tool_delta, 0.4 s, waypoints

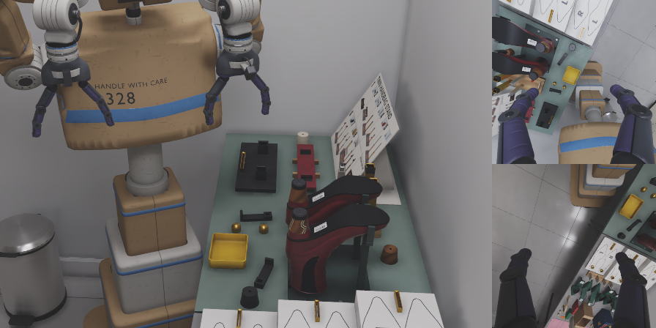R -350 596 1151, 0 100 0, 94 0 33, 126, tips 0 -74 146, 0 74 147. L -14 603 1222, 0 100 1, -93 0 -38, 112, tips 0 65 146, 0 -64 147. Base. Camera 1106, 0 51 86, 100 -1 0

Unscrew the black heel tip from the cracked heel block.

R500502500500500500500 L528439596499500487476t500491500i500516500 B500500500
